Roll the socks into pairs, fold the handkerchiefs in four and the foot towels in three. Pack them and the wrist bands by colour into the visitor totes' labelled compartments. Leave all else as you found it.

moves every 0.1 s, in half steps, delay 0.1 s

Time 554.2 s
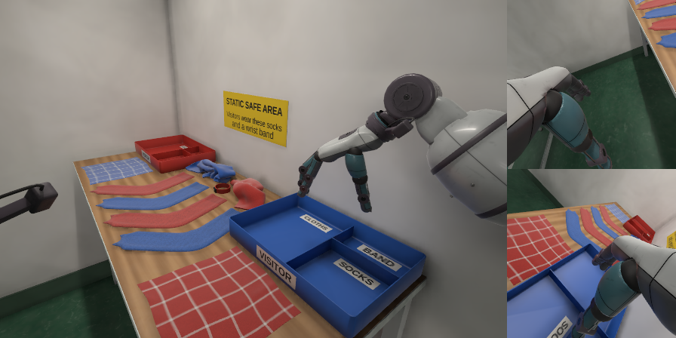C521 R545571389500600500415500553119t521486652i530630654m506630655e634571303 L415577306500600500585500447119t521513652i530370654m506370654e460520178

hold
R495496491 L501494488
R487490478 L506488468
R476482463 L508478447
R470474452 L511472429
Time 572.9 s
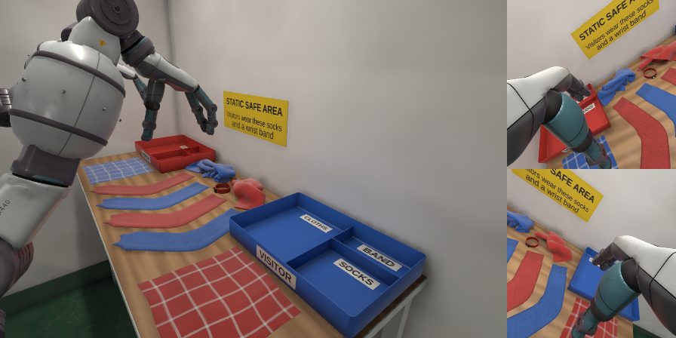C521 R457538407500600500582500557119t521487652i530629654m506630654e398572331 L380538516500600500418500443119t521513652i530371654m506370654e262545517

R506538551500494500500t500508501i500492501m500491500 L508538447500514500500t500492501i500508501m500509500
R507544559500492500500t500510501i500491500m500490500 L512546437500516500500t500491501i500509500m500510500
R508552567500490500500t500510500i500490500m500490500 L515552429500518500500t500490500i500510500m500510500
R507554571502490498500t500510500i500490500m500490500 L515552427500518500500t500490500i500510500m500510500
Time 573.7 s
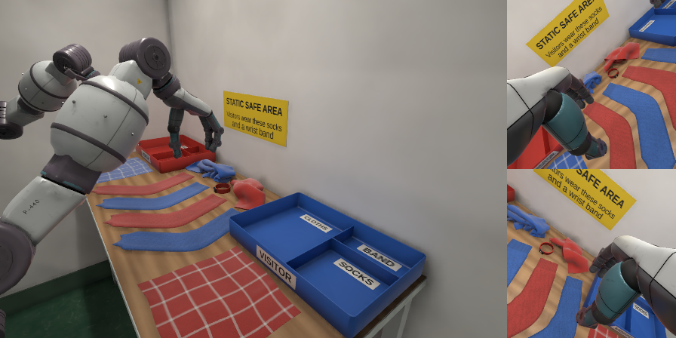C521 R461558434500600500574500567071t522512653i530604655m506604654e394575341 L385558487500600500406500465071t522488653i530396655m506396654e263557508

R507556573500490500500t500510500i500489500m500489500 L513554425500518500500t500491500i500511500m500511500
R507554571502490500500t500508500i500495500m500495500 L515556425498518500500t500492500i500505500m500505500
R507556571502490498500t500502500i500496500m500496500 L515554425498520500500t500498500i500504500m500503500
R507556571502490498500t500502500 L513556425498520500500t500498500
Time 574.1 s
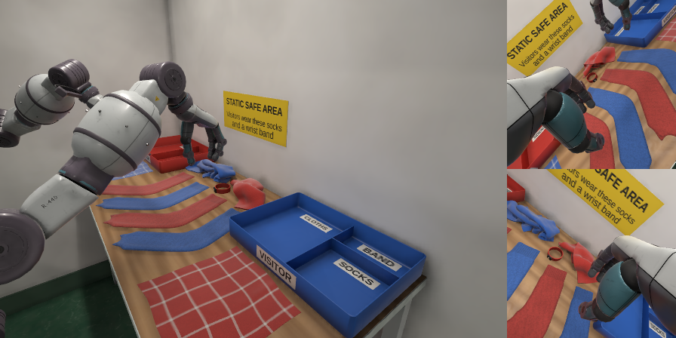C521 R463570449499600499569501573053t522522653i530595655m506594654e393574348 L388570472500600500402500478053t522479653i530405655m506406654e264563502

R508556569502492498500t500502499i500496499e512490514 L513556427498518500500i500503500m500502500
R506560565502492498500t500501500i500499500e517486506 L514560431498516498500t500493499i500506499m500504499
R503570555502492498500t500501500e503496506 L514568437500516498500t499500500i500500499m499500500
R496574546502494500500 L513574445500514500500t499500500i500498500m500499500
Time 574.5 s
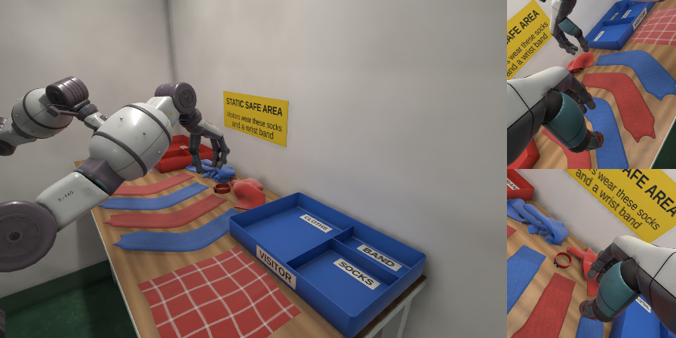C521 R464582463500600499564501577050t522523653i530592655m506593654e395572352 L391583457500600500400500491046t522475653i530410654m506409654e265568496

R493582537502494500500 L512578451498512500500t500502500
R492582533e501502490 L512578455498512498500
R493576527502496498500e508498485 L509574459500512498500
R495566522502496498500 L508564465500510498500
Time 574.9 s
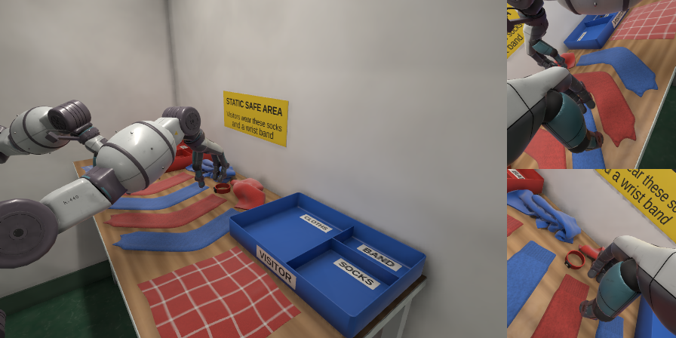C521 R463599470500600499562501579049t522523653i530593655m506593654e395573352 L393599448500600500400500500050t521477653i530407655m506407654e264573489

R496554518 L507550473500506500500
R496540514502498500500 L504536480500504500500
R497518510 L503518490
L500506496498502498500
